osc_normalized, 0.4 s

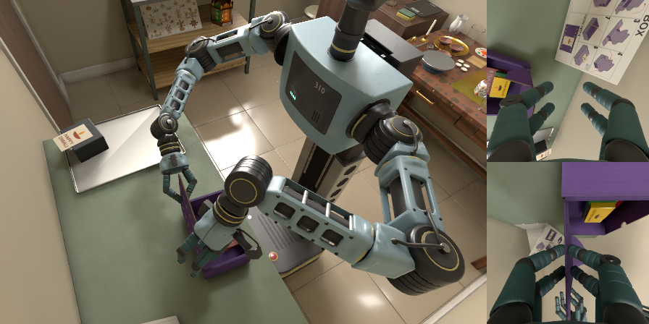R 501 2 953, 13 88 -45, -99 14 -2, 0, tips 19 -9 128, 19 6 127, -19 10 128, -19 -8 128. L 544 237 1124, 48 6 -88, 82 33 47, 41, tips 19 29 131, 19 -29 131, -19 -29 131, -19 29 131. Base. Camera 596 433 1723, -33 -49 -81, -87 48 7

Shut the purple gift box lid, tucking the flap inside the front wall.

[0.000, 0.000, 0.000, 0.000, 0.000, 0.000, 1.00, 0.000, 0.014, -0.008, 0.000, -0.013, -0.019, 0.000, -0.013, -0.013, 0.000, 0.014, -0.019, 0.136, -0.382, -0.025, 0.120, -0.141, -0.381, 0.25, 0.000, 0.000, 0.000, 0.000, 0.000, 0.000, 0.000, 0.000, 0.000, 0.000, 0.000, 0.000, 0.000, 0.000, 0.000]
